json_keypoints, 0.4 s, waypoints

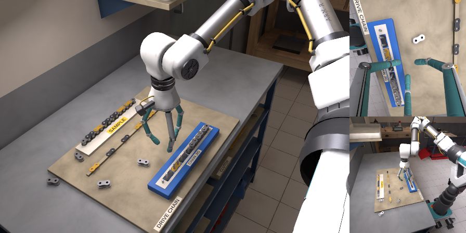R 468 -176 72, 0 2 -100, 77 -64 -1, 41, tips 0 -27 199, 23 13 199, -24 14 199. Base. Camera 104 314 694, 43 -63 -65, -84 -54 -3
{"arm": {"points": [468.6, -177.4, 191.7, 444.4, -156.1, 72.1, 491.6, -195.1, 71.3], "thumb": [0.0, -26.7, 199.3], "index": [23.1, 13.3, 199.0], "middle": [-24.0, 13.9, 199.5]}, "base": [0.0, 0.0, 0.000]}

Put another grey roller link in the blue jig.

{"arm": {"points": [498.6, -136.2, 188.5, 484.2, -109.0, 68.5, 514.2, -162.7, 68.5], "thumb": [0.0, -26.4, 199.1], "index": [23.2, 13.3, 198.9], "middle": [-23.8, 13.9, 199.5]}}
